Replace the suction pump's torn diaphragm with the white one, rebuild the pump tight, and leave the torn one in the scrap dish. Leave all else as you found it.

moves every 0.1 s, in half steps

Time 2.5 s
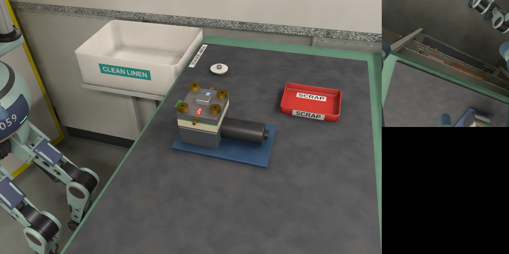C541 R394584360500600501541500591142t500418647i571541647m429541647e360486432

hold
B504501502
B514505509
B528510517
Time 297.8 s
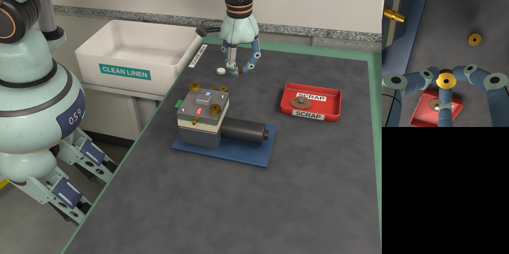C541 R522619443500600500544500590019t500484646i516509646m485509646e450508445

R467440431498388501500
R462462419498386501500
R460486413498386501500
R463502416498386501500
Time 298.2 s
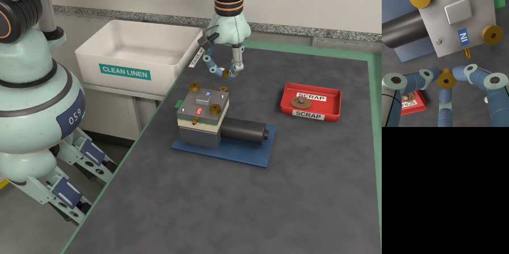C541 R513610424500600501453499588019t500484646i516509646m485509646e442502440

R470516437497394500500
R484526466499410498500
R494524487500440500500
R499512496498472501500
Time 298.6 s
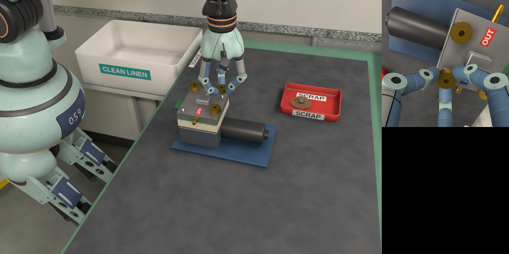C541 R510615417500600501413500550019t500484646i516509646m485509646e442502436

R500502500
hold
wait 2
R501502502
R501506502
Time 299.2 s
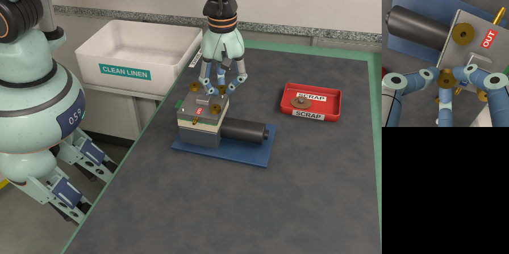C541 R510615417500600500413500549019t500484646i516509646m485509646e442502436

R500508500
R500510500
R500510500
R500508500500524500500
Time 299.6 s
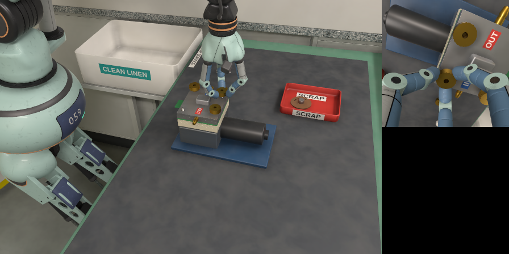C541 R510617417500600500413500549019t500483646i516509646m485509646e443503436

R500504500500566500500
R500502500500594500500
R498504501502604499500
R498502501502606499500
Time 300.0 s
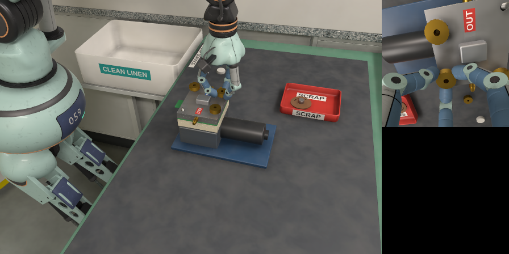C541 R511618417500600500457500590019t500483646i517508646m486509646e443503436

R498502501500604500500
R498502501500606500500
R498500501502606499500
R498500501503606500500
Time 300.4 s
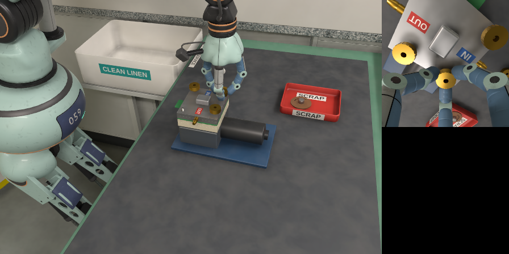C541 R511618417501600500534500594019t500483646i517508646m486509646e443503436

R500502503501606502500
R500502503500604500500
R500502503502604499500
R500502503502604499500
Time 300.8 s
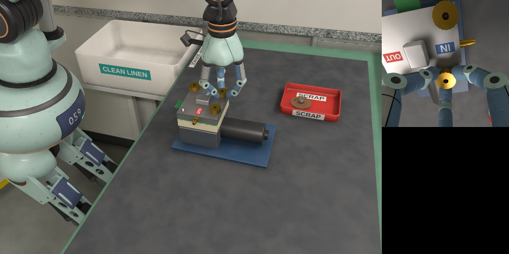C541 R510618417500600500591500542019t500483647i516508646m485509646e443503436

R501502502500606500500i480491489m518489489
R503502503500606500500
R503502503502606499500
R501500502502606499500
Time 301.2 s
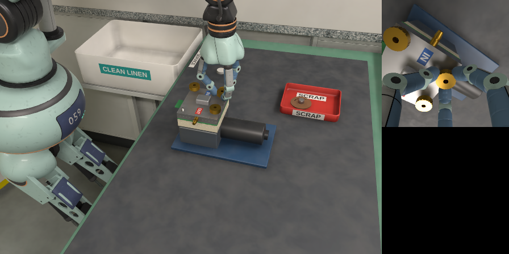C541 R510618417500600499594500465019t500483646i515509646m485508646e443503436

R501502502502608499500
R503502500502608499500
R503500500500604500500i482489489m520489488
R503502500500604500500
